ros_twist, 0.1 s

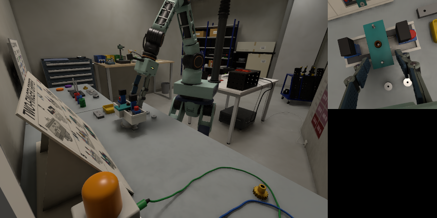R 531 -97 119, 35 -16 -92, -41 -91 1, 63. Base. Camera 1062 319 349, -82 -42 -38, -46 89 1

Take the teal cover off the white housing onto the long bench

twist: {linear: {x: 0.004, y: 0.001, z: -0.002}, angular: {x: 0.00, y: 0.00, z: 0.00}}
gripper: {position: 0.023}
cmd_vel: {linear: {x: 0.000, y: 0.000}, angular: {z: 0.00}}
